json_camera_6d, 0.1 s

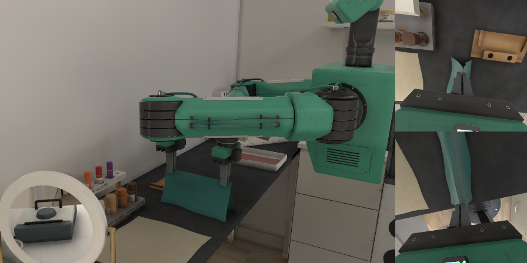R 85 157 1173, -4 96 26, 51 -21 83, 3. L -90 125 1271, -3 96 27, 52 -22 83, 3. Base. Camera 567, 3 -97 -26
{"right": {"position": [0.085, 0.157, 1.173], "rotation": [-0.859, -0.167, 0.484, 0.510, -0.206, 0.835], "gripper": 0.003}, "left": {"position": [-0.090, 0.125, 1.271], "rotation": [-0.854, -0.162, 0.494, 0.519, -0.217, 0.827], "gripper": 0.003}, "base": [0.000, 0.000, 0.000]}

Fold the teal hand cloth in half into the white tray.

{"right": {"position": [0.086, 0.133, 1.167], "rotation": [-0.859, -0.166, 0.484, 0.510, -0.208, 0.834], "gripper": 0.005}, "left": {"position": [-0.090, 0.102, 1.265], "rotation": [-0.854, -0.161, 0.494, 0.519, -0.216, 0.827], "gripper": 0.004}, "base": [0.000, 0.000, 0.000]}
